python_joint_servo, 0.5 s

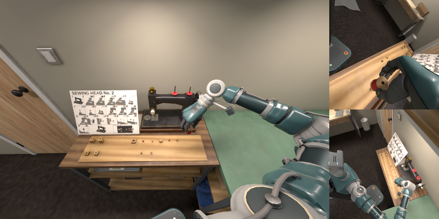R joints 50 81 -51 111 117 -76 -72, 401 -273 202, 5 -2 -100, -9 100 -3, 28, tips 15 25 125, 24 66 125, 6 68 125, -10 42 57, -22 41 52. Torso joints 728. Base. Head -21 44. Camera 129 -34 654, 68 -25 -69, -35 -94 0
arm.servo_j([0.874, 1.412, -0.886, 1.932, 2.036, -1.335, -1.253])
arm.gripper.move(0.028)
arm.move_thumb(0.015, 0.025, 0.125)
arm.move_index(0.024, 0.066, 0.125)
arm.move_middle(0.006, 0.068, 0.125)
arm.move_ring(-0.010, 0.042, 0.057)
arm.move_little(-0.022, 0.041, 0.052)
torso.move(0.728)
base.move(0.000, 0.000, 0.000)
head.move(-0.360, 0.762)

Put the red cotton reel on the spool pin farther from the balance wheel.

arm.servo_j([1.165, 1.250, -0.863, 1.777, 1.913, -1.421, -0.780])
arm.gripper.move(0.013)
arm.move_thumb(0.016, 0.033, 0.123)
arm.move_index(0.023, 0.063, 0.124)
arm.move_middle(0.006, 0.063, 0.123)
arm.move_ring(-0.010, 0.043, 0.056)
arm.move_little(-0.022, 0.042, 0.051)
torso.move(0.727)
